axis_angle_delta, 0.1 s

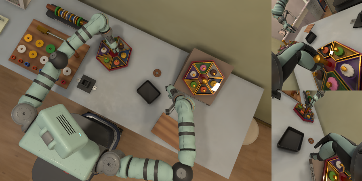R 543 -328 152, 0 1 -100, 70 72 0, 10, tips 12 23 104, 13 56 105, 5 36 62. L 637 71 101, 1 -1 -100, 41 91 -1, 25, tips 12 -20 105, 17 -58 106, 2 -57 105. Base. Camera 302 -224 1279, 15 5 -99, 46 -89 2

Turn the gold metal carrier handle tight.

right position: 0.0 0.0 0.0; gripper: 1.1; thumb: 0.0 0.0 0.0; index: 0.0 0.0 0.0; middle: 0.0 0.0 0.0
left position: -0.1 0.0 0.0; rotation: 0.79 0.60 -0.14 0.4; gripper: 2.7; thumb: 0.0 0.1 0.0; index: 0.0 -0.1 0.0; middle: 0.0 -0.1 0.0
base: 0.0 0.0 0.0
